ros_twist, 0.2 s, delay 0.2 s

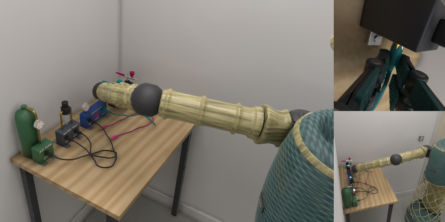R 776 -747 896, -30 -71 -64, -23 -60 77, 12. Base. Camera 478 685 1856, 4 -82 -57, -99 -11 9

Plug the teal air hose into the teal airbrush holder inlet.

twist: {linear: {x: -0.007, y: 0.009, z: 0.001}, angular: {x: -0.05, y: 0.08, z: -0.10}}
gripper: {position: 0.000}
cmd_vel: {linear: {x: 0.000, y: 0.000}, angular: {z: 0.00}}
